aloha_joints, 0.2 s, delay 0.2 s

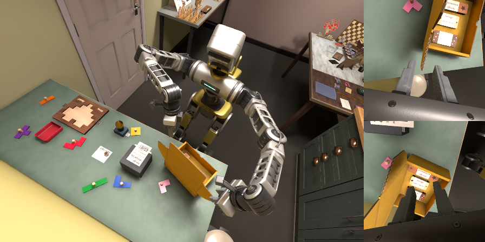R joints 119 16 -98 84 -64 82 -51, 455 8 228, 9 19 -98, -88 -45 -17, 30. L joints 108 34 -95 36 -65 106 -91, 567 309 228, -3 -34 -94, -99 15 -2, 30. Torso joints 364. Base. Camera 799 219 875, -53 -26 -81, -59 80 12
[1.886, 0.591, -1.650, 0.632, -1.132, 1.841, -1.582, 0.27, 2.070, 0.287, -1.704, 1.472, -1.110, 1.424, -0.882, 0.27, 0.364, 0.000, 0.000, 0.000]

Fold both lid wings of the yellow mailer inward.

[1.888, 0.591, -1.650, 0.632, -1.132, 1.842, -1.582, 0.27, 2.033, 0.317, -1.752, 1.260, -1.014, 1.377, -0.593, 0.27, 0.363, 0.000, 0.000, 0.000]
